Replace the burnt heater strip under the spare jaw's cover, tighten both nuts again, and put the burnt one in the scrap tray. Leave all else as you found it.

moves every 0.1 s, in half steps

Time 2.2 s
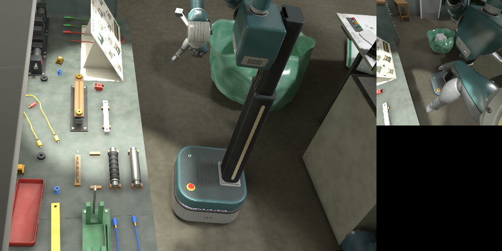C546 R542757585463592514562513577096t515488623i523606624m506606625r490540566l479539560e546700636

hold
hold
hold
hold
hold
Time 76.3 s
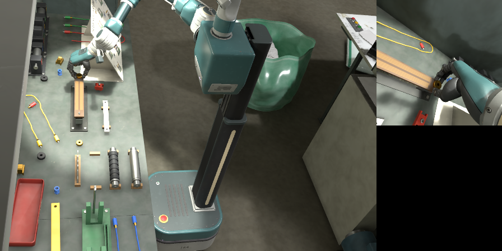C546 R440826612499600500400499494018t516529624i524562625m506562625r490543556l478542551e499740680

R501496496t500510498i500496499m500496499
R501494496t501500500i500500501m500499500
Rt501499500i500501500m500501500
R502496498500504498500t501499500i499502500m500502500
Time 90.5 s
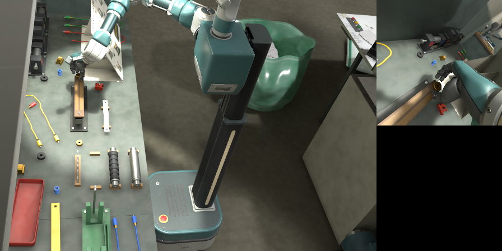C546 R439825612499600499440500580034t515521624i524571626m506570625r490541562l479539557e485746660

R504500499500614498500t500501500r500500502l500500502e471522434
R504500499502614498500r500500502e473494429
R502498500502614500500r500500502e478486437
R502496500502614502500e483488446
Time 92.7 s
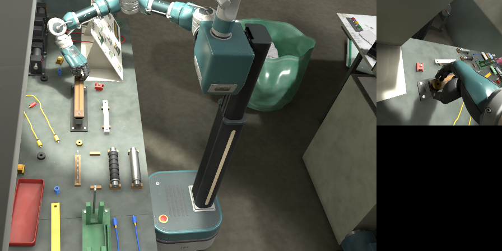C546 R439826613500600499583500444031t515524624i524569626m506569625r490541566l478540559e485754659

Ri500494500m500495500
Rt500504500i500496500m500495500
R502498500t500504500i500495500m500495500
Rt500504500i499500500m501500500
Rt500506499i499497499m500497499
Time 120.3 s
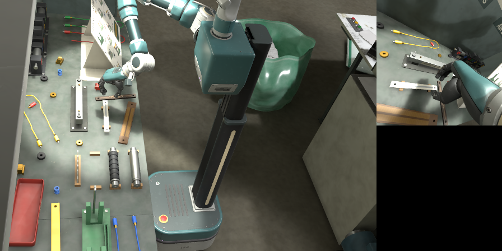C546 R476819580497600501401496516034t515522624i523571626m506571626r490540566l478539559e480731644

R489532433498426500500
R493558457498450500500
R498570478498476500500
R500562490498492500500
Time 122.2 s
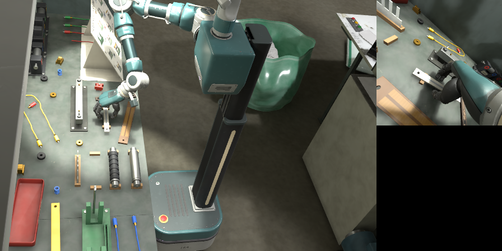C546 R475843573496600499401496484033t515523624i523571626m506571626r490540566l478539559e478749641

hold
hold
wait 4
Rt500504500i500495500m500494500
R502500500
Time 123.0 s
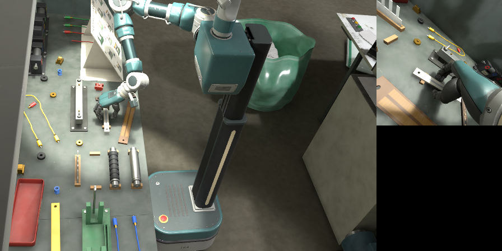C546 R475843573496600499401496484028t515525624i523569626m506568626r490540566l478539559e478750641

Rt500504500i500494500m500494500
Rt500504500i500494500m500494500
Ri500494500m500494500
Rt500504500i500494499m500494499
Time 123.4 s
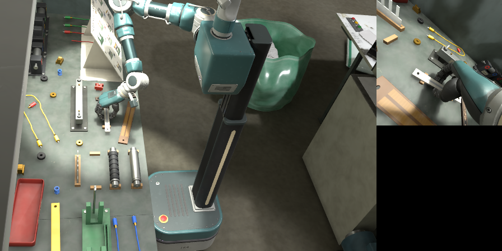C546 R475844573496600499401496484018t515528624i523562626m506561626r490540566l478539559e479750641

Rt500499500i500494500m500499499
Rt500502500i500499500m500498499
Rt501508498i500498499m500496498r500500499l501500499
Rt501514497i499496498m500494498r500500497l501500497
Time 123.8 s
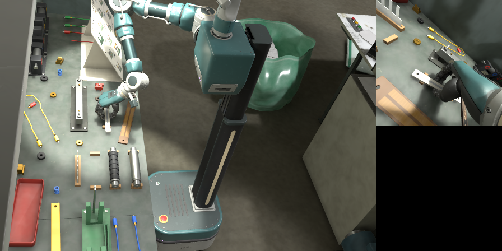C546 R475843573496600499401496484017t515529624i524560626m507560625r490540565l479539559e479750641

R502490500t501514496i499494498m499493498
R502476500t501514496i499493498m499492497r500500497
R502454498r500500497l500500498
R502434498l500500498
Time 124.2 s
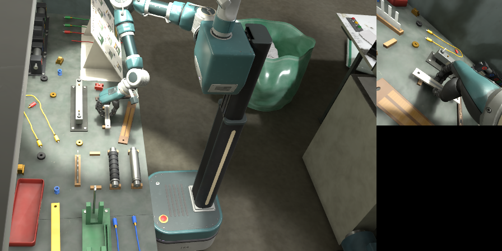C546 R475837573496600499401496484015t515530624i524560626m506560626r490540561l479540555e479747643

R486422504r500500497l500501498
R462420514
R433436523r500501497l500501498
R409466529e523472557
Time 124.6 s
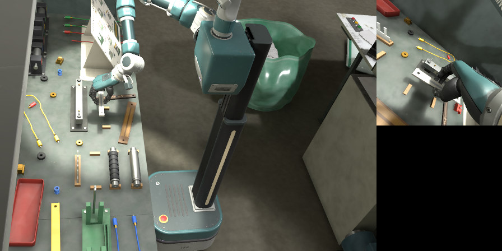C546 R465823576496600499401496484015t515529624i524560625m506560626r490540558l479541553e481735650

R398492535e523506553
R400504534r500501499l500501498e517510542
R421512527
R454524515
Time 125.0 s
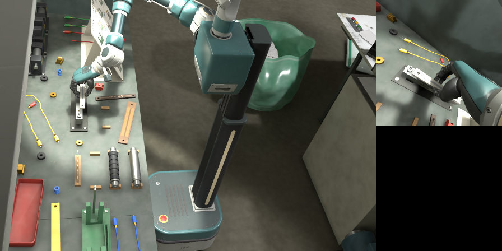C546 R447825583497600499401496484015t515529624i524560625m506560626r490541557l478542551e485735658

R483528505500500500500r499501499
R496516501
hold
hold
hold
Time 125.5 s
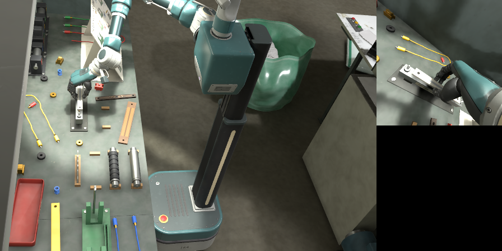C546 R445828583497600499401496484015t515529624i524560625m506560626r490542556l478542551e484737658

hold
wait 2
R499498496505500503500
R497498494509500505500
hold
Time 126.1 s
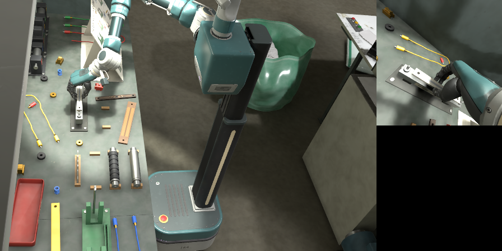C546 R444828583495600502401495484015t515529624i524560625m506560626r490542556l478542551e484737656

hold
R502498500502500500500
hold
hold
hold
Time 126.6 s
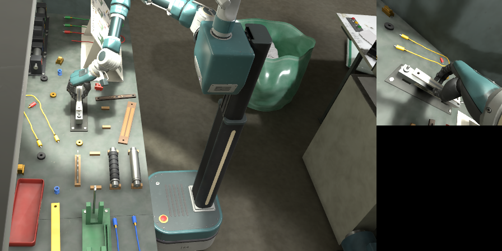C546 R444828583495600503401496484015t515529624i524560625m506560626r490542556l478542551e483737655

hold
R502504498500498500500
R502508500
R502510500
R502510500
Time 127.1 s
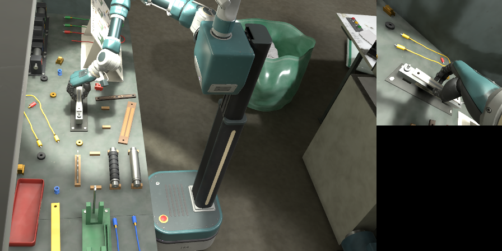C546 R444829583495600503402496483015t515529624i524560625m506560626r490542556l478542551e483738655

R504512497
R504512497
hold
Rm500494498r500501500
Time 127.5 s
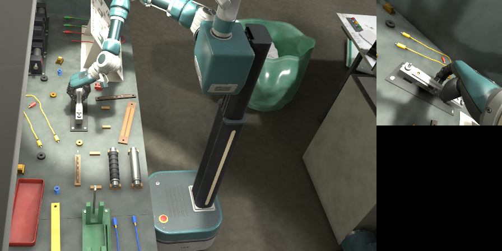C546 R444831583495600503402495483015t515529624i524559625m506559625r490542556l478542551e483739655

hold
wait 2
Rt500507498i499497499m500497499
Rt501500500i499500500m500499500
Rt500499500i500501500m500501500
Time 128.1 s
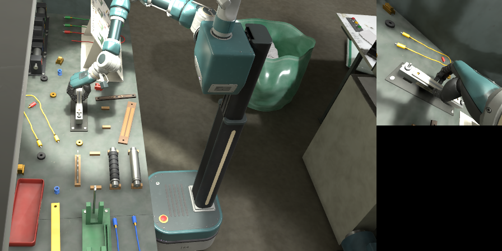C546 R444831583495600503402495483017t515527625i523560626m507559625r490543556l478542551e483739655

Rt500499500i500502500m500502500
Rt500499500i501503500m500503500
Rt500498500i500503500m500504501
Rt500494500i500508500m500511501r500499502l500499503
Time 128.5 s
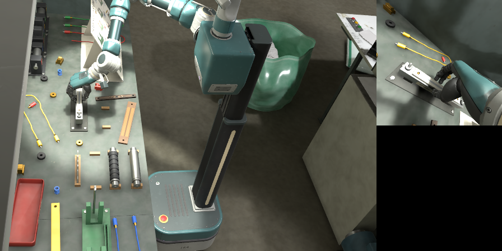C546 R444831583495600503402496483022t515526625i524563625m506561625r490543556l478542551e483739655

Rm500512501r500498506
Rt500498500m500507500r500500505l501498506
Rt500502500m500501500r500499503l500499503
R502490500m500498500r500500502l500500503
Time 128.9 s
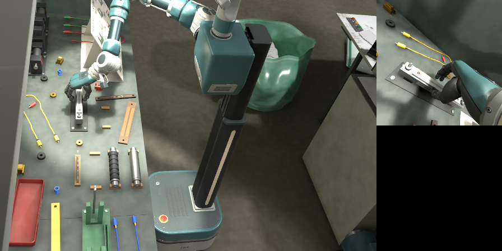C546 R444831583495600503402496483032t515523625i524569625m507571626r490541562l478540556e483739655

R502478500r500500502l500500502
R502470498r500500502
R504470497r500500502
R504478499l501500501
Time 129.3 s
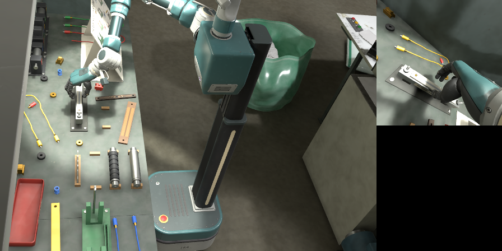C546 R444827583495600503402496483031t515524625i524569625m507570626r490541564l478540558e483736656

R502488500r500500502
Rr500499501
Rr500499501l500499501
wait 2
Rt500497500i500505501m499496498
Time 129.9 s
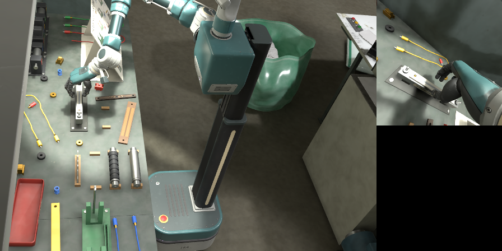C546 R444825583495600503402496483031t515524625i524569625m507570626r490540566l478539560e484736656

Rt499486502i497517502m499483486
Rt500473500i494528500m499476469
Rt500469498i493529497m500479460
Rt500478497i494519496m501493469
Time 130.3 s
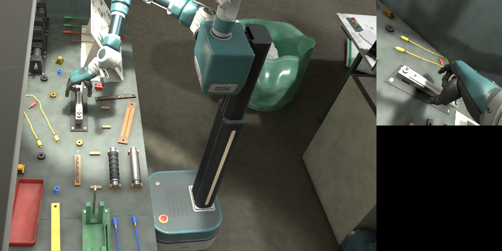C546 R444825583495600503402496483057t515499625i518597626m505545594r490540566l478539560e484736656

Rm501499481
Rm500500491
hold
Rm500500498
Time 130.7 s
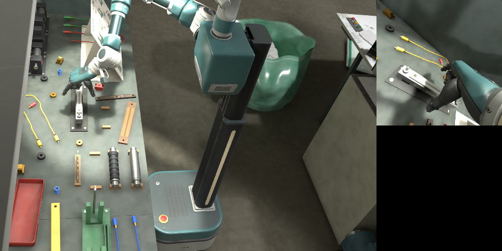C546 R444825583495600503402496483071t515489623i515606624m506543575r490540566l478539560e484736656

hold
hold
R506478497t500503501i500490502
R514458496500502500500t501509501i500484501
R543456491500506500500t500511501i500484497e505472503
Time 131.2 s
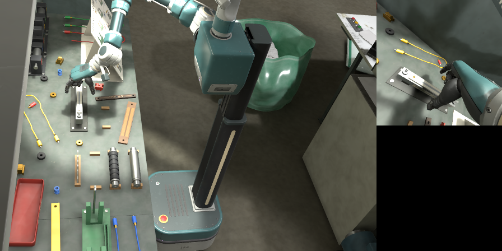C546 R446820583495600503401496484058t515495625i515592625m506544574r490540566l478539560e484733657

R577472486500510498500t500511500i500488490e499482494
R598486480497512496500t500509496i501488483e494492487
R606494479497514496500t500510490i500496492
R608500481497516496500t501512483i501497493
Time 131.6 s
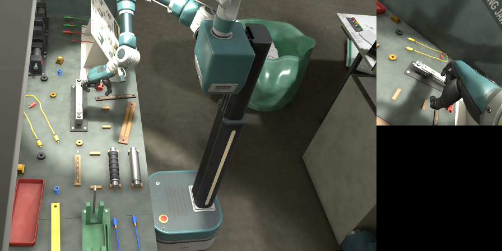C546 R463818580497600502400497492040t515507621i516579611m506544574r490540566l478539560e483731654

R610500480500516498500t501509492i500498498
R610500480500514498500t500502503i501494496m500500498r500500498l501501499
R608502479498514498500t500500501i500500499m500500501r500501500l501500500
R602518482497514496500t499500497i500500499m500500501r500500501
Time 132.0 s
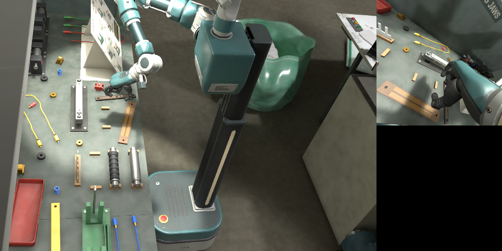C546 R487818576498600500400498504031t516514614i516577608m506544574r490540565l479539559e479736643

R591538483497512496500t499505493i500498499m500500499r500500499l500500499e484556424
R559564489t500501494i500501500m501500500r500500501l499500500
R529580493t500499500i500499500m500499500r500500499l499500500
R508572499500502500500t500499498i499502500m500500501r500500501l500500501
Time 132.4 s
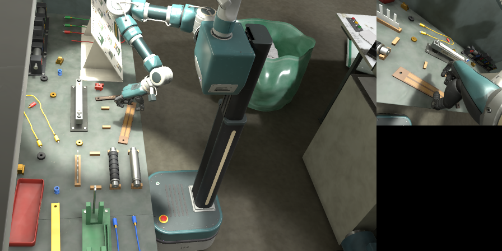C546 R497832574500600500400500508029t516516609i516576607m506543574r490540566l478539559e477749631

R504554499t500500499i500501500
R502528500
hold
hold
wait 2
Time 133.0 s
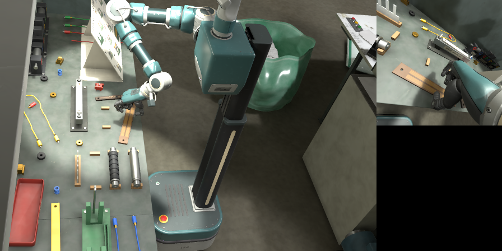C546 R497837574500600500400500509029t516516607i516577607m506544574r490540566l478539560e477754630

R502500498
hold
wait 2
R502518500
R504536499
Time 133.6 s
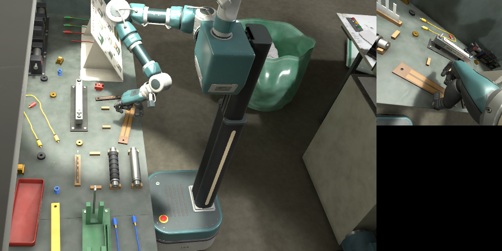C546 R497839574500600500400500509029t516516607i516577607m506544574r490540566l478539560e477754630

R504548499502498500500
R502548500
R502540500
R502528500
